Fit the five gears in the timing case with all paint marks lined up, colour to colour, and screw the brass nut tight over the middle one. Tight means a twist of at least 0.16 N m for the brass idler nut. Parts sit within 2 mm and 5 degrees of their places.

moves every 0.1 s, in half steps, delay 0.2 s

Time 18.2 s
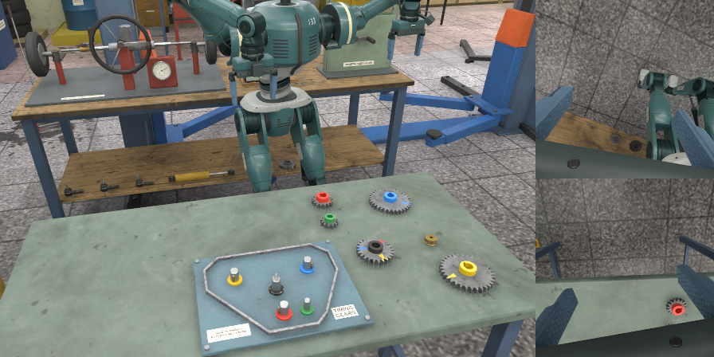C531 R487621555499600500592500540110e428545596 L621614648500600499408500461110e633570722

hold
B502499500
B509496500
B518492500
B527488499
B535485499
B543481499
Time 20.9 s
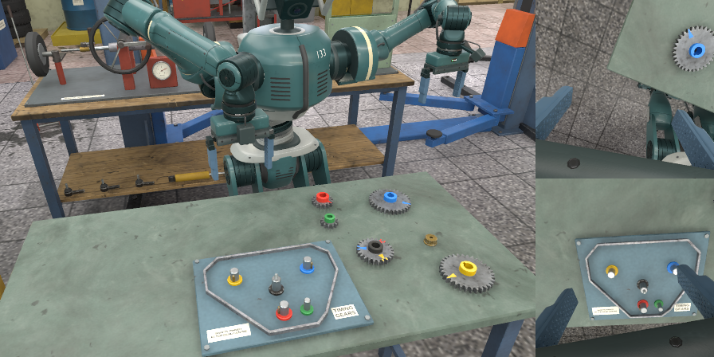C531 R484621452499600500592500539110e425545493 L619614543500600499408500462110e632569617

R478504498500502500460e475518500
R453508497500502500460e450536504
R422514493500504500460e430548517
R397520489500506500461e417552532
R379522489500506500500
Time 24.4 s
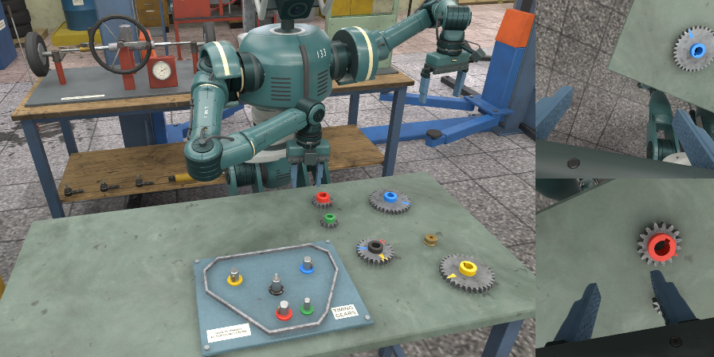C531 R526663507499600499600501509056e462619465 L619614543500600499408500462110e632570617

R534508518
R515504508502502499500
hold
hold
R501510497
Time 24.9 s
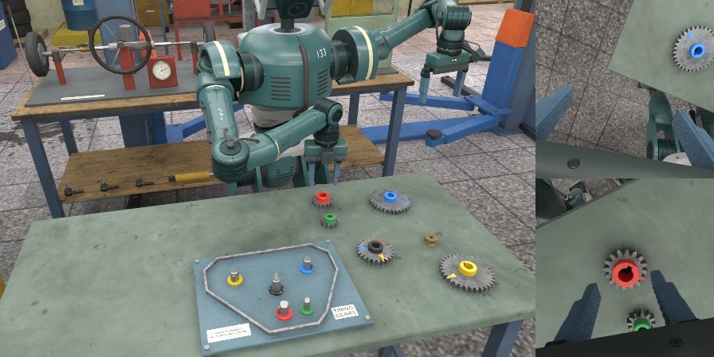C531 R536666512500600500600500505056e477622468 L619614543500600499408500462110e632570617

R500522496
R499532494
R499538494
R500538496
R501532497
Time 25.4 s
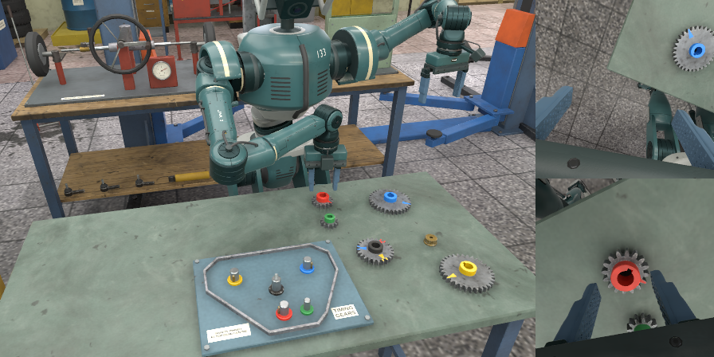C531 R536671511500600500600500505056e475623468 L619614543500600499408500462110e632570617

R500522500
R500516500500500500460
R500510500500500500460
R500504500500500500460
R500500500500500500460
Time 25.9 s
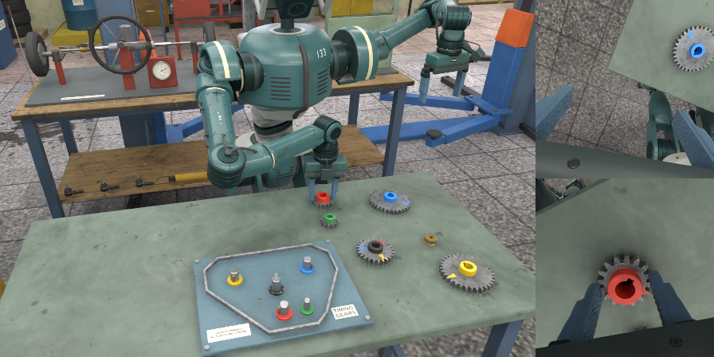C531 R536678511500600500600500505047e474626469 L619614543500600499408500462110e632570617

R500500500500500500465
hold
hold
R500480500500518500500
R500458500500540500500
R498430492500566500500e505472488
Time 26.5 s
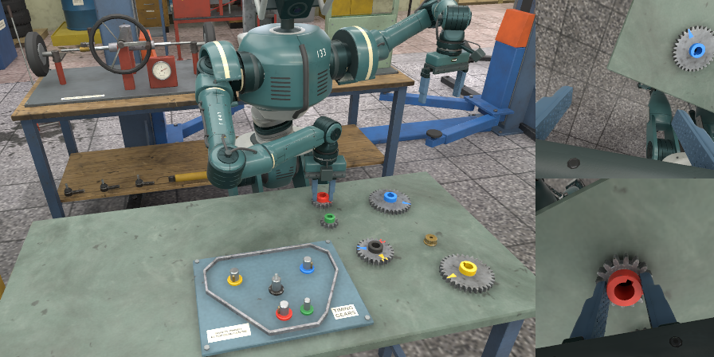C531 R536678511500600500600500504035e474627469 L619614543500600499408500462110e632570617

R494416476500584500500e499436476
R486430442500594500500e467430472
R476458411500596500500e435458480
R469484394500598500500e422484489
R469496390500596500500
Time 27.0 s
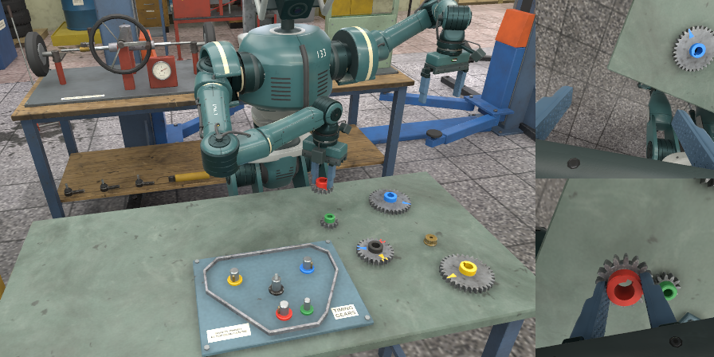C531 R534661502500600500579500439035e472616465 L619614543500600499408500462110e632570617

R471498389500596500500
R470498391500594500500
R469498390498594501500
R469498390498594501500
R469498390498596501500
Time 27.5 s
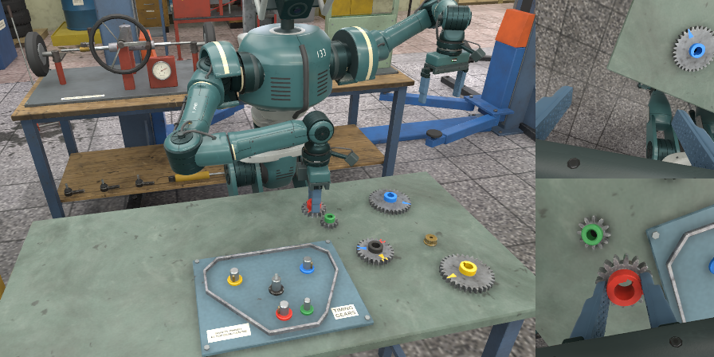C531 R525660470500600501493501400035e450614465 L619614543500600499408500462110e632570617

R470498391500594500500
R468498388500594500500
R469498390497594499500
R470498391498594501500
R470496391498594501500
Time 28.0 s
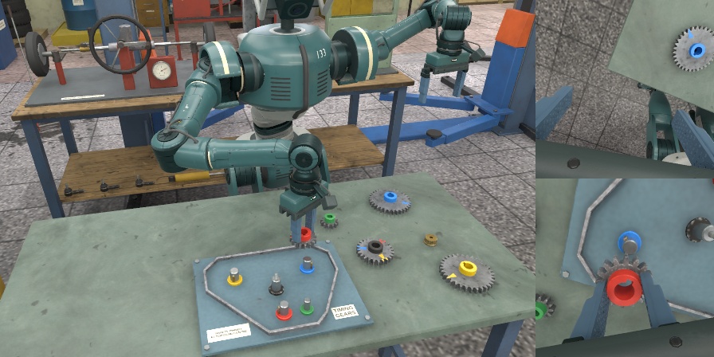C531 R517660443500600501423501436035e446613465 L619614543500600499408500462110e632570617

R469496390498596501500
R472498395498594501500
R477504408500592500500
R482512426497590499500
R490518455498570501500
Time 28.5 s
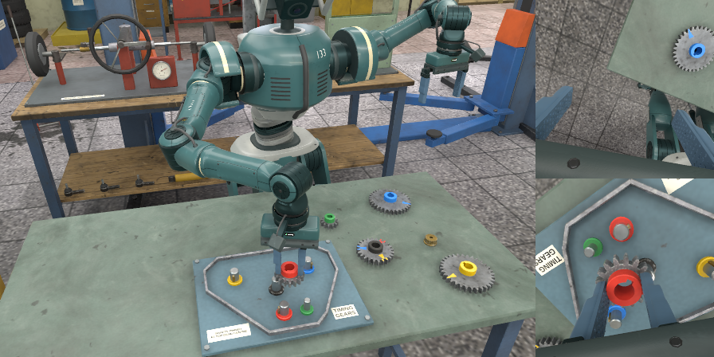C531 R508661412500600501404500527035e453611463 L619614543500600499408500462110e632570617

R497518477498548501500
R501510493498522501500
R502504499
hold
R501498502
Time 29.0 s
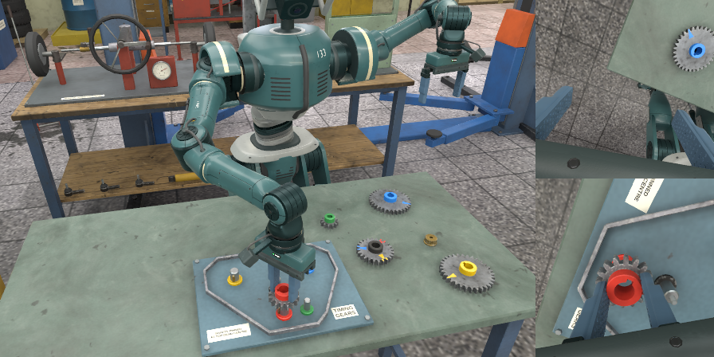C531 R506665406500600500421500561035e458611463 L619614543500600499408500462110e632570617

hold
hold
R502502499
R502506499
R502508499
R500508500
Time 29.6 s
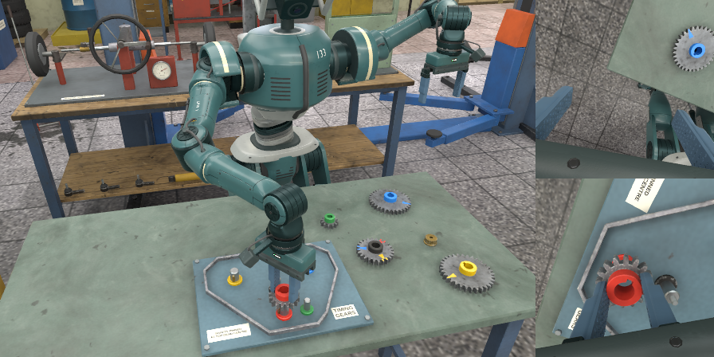C531 R506665406500600500421500561035e458612463 L619614543500600499408500462110e632570617

R500508500
R500508500
R500506500
R500506500
R501508502
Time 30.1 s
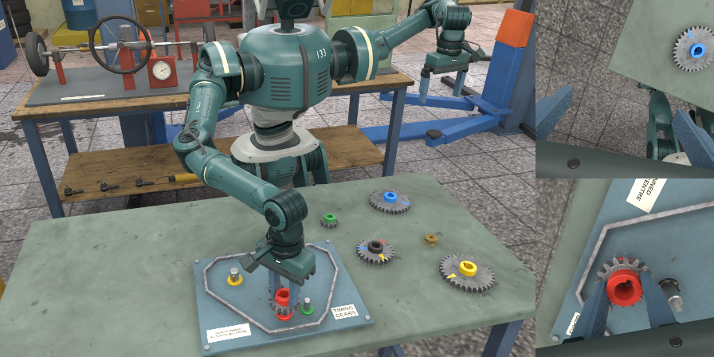C531 R506668406500600500421500561035e458613464 L619614543500600499408500462110e632570617

R501510502
R501508502
R501508502
R501508502
R501510502
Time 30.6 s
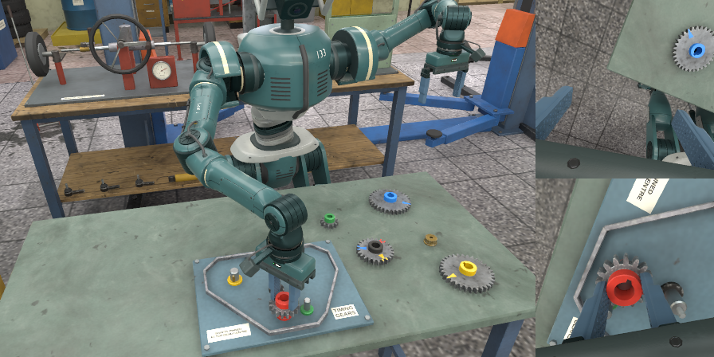C531 R506671406500600500421500561035e459614464 L619614543500600499408500462110e632570617

R501508502
R501508502
R501508502
R501508502
R501504502
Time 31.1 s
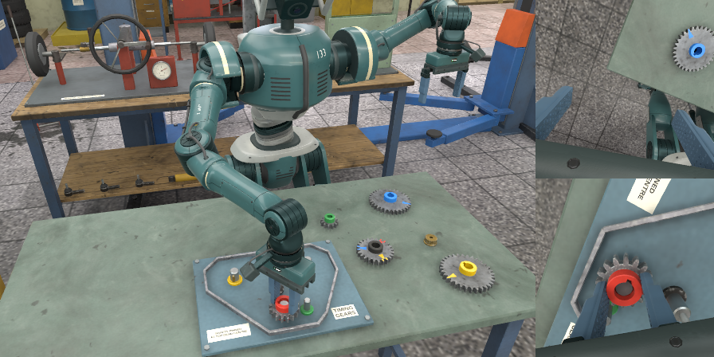C531 R506673406499600500421500561035e459615464 L619614543500600499408500462110e632570617

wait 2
R501502502500502500512
R501496502
R501478502
R500460504
R511450530
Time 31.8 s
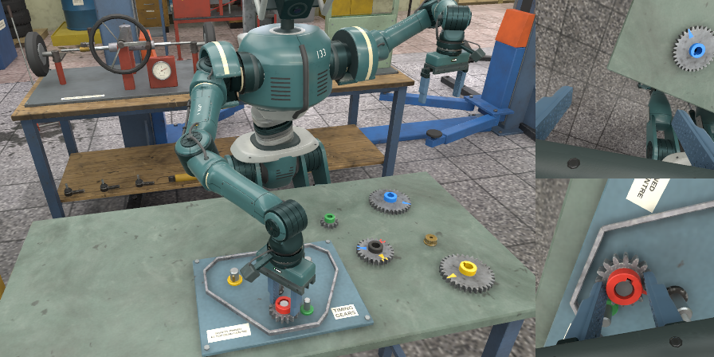C531 R506673406500600500421500561047e459615464 L619614543500600499408500462110e632570617

R524452564502498499500
R537470591502496499500
R542490607
R545502616500498500500
R544504615500496500500
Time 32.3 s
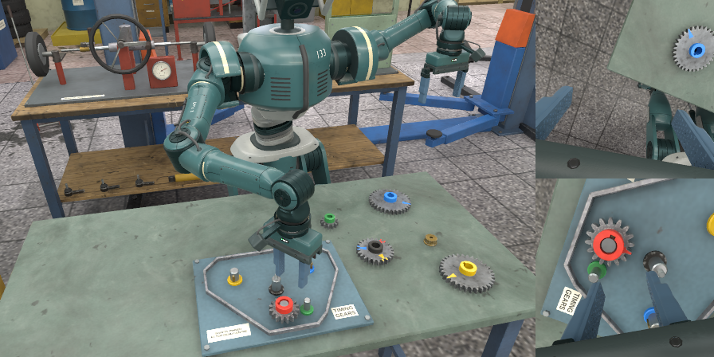C531 R511663418500600500420500560047e453613464 L619614543500600499408500462110e632570617

R545504616
R545502616503496501500
R545504616
R545504616502496499500
R546504614
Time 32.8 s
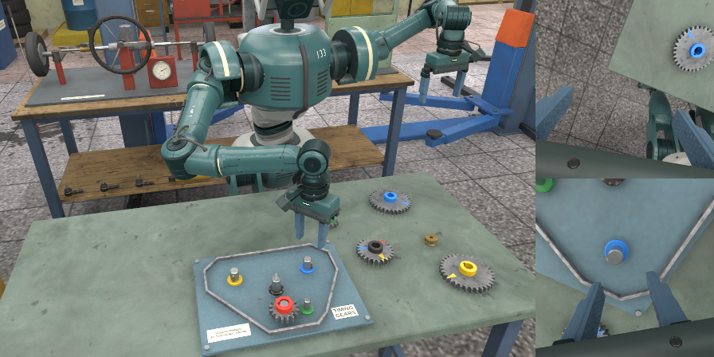C531 R525663451500600499418500558047e453620466 L619614543500600499408500462110e632570617

R545502612502496499500e548496497
R540502599e547488496
R531502581502496499500
R521508557
R512510532
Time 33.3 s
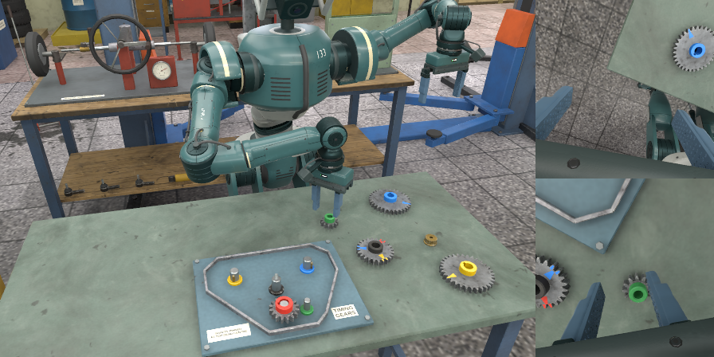C531 R536664479500600500417501555047e464621466 L619614543500600499408500462110e632570617

R506506515
R503502505
hold
hold
R499512498
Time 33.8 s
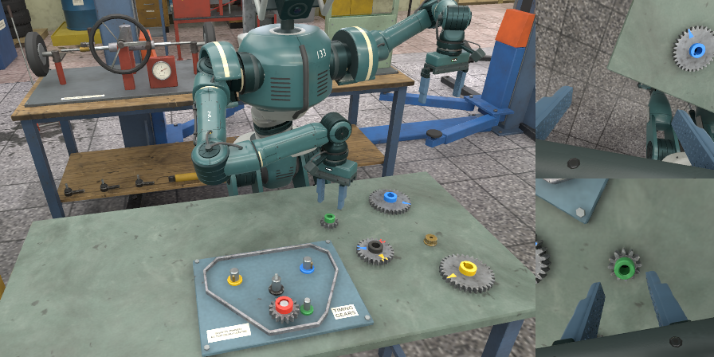C531 R539665486501600500416501554047e467622466 L619614543500600499408500462110e632570617

R499524498
R500534500
R502538499
R502538499
R499534498
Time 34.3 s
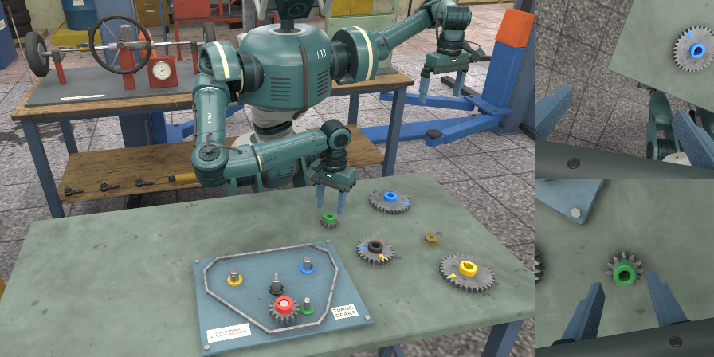C531 R539670486501600500416501555047e466624467 L619614543500600499408500462110e632570617

R500526500
R500518500500500500460
R500508500500500500460
R500502500500500500460
R500500500500500500464
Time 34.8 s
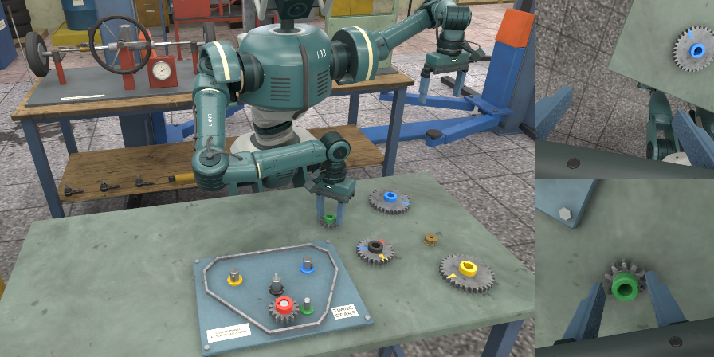C531 R539678485501600500416500554041e465627468 L619614543500600499408500462110e632570617

hold
hold
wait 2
R500480500500502500500
R499456498500504500500
R497426486500508500500
